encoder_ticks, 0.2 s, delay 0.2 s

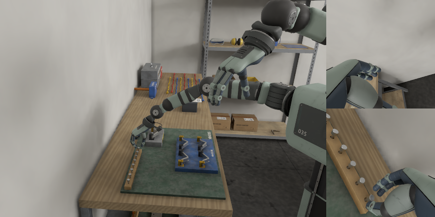R joints 99 50 -1 45 -16 -20 -27, 550 -615 924, 0 0 -100, 97 -24 0, 20, tips 13 23 105, 20 56 106, 6 55 106, -8 33 55. L joints 157 -9 28 54 42 -60 -17, 567 58 1415, 0 0 -100, -100 0 0, 81, tips 13 10 103, 18 -89 104, 3 -89 105, -11 -90 102. Torso joints 827. Base. Camera 951 507 1613, -40 -84 -38, -90 43 2
3174,2614,2039,2556,1866,1825,1735,20,13,23,105,20,56,106,6,55,106,-8,33,55,3831,1948,2364,2666,2531,1366,1858,81,13,10,103,18,-89,104,3,-89,105,-11,-90,102,827,0,0,2048

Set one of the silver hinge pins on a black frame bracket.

3131,2616,2067,2527,1857,1828,1748,8,13,29,104,20,50,105,6,51,105,-8,33,55,3831,1948,2364,2667,2531,1366,1858,81,13,10,103,18,-89,104,3,-89,105,-11,-90,102,827,0,0,2048
